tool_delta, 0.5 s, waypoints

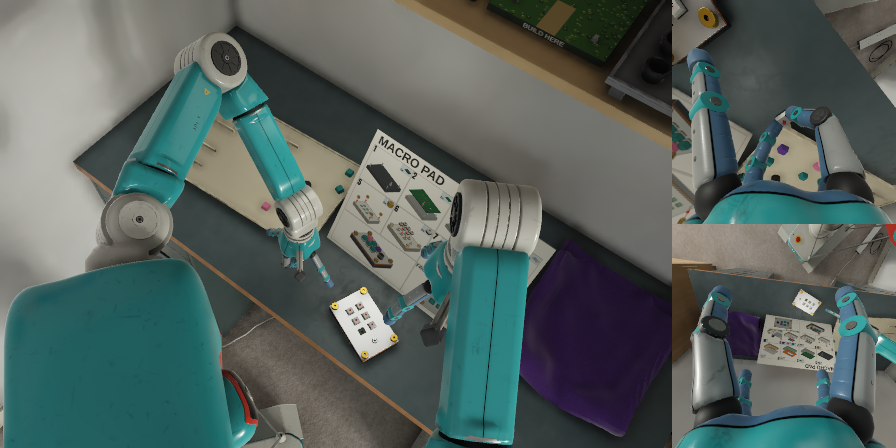R 163 686 269, 0 100 0, -26 0 97, 126, tips 0 -73 123, 72 0 123, 0 72 123, -72 0 123. L -32 1166 555, -1 100 0, -67 -1 -74, 10, tips 0 12 123, 87 0 116, 0 -12 124, -89 0 115. Base. Camera 1245, 3 88 48, 100 -4 0

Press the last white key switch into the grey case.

R500500500 L651510503500500516490t500495498i502500499m500508496r499500500 B500500500
